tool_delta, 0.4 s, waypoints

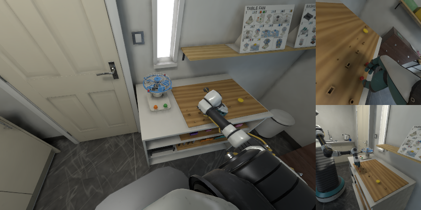R 410 637 488, 0 100 0, 98 0 20, 24, tips 15 28 124, 24 67 125, 6 66 125, -10 40 66, -22 40 60. Base. Head -26 47. Camera 705, 0 74 67, 100 0 0

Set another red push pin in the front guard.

R499499531500500500501t500500500i500500500m500500501r500500500l500500500
